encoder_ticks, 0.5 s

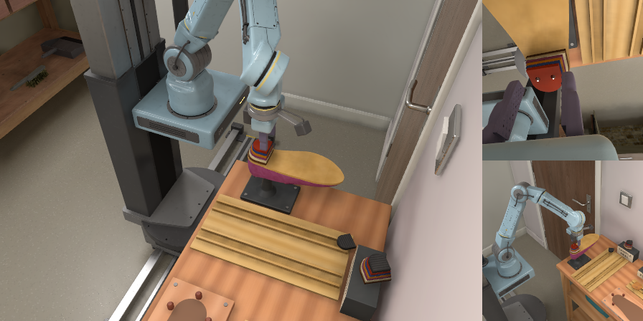R joints 5 26 -48 103 5 71 96, 420 -301 1015, 5 1 -100, 2 -100 -1, 45. Torso joints 468. Base. Camera 630 -936 1635, -27 65 -71, 92 39 1
2107,2340,1499,3225,2108,2852,3141,45,468,0,0,2048

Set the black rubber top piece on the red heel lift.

2302,2418,1693,3067,2372,2854,2846,45,468,0,0,2048
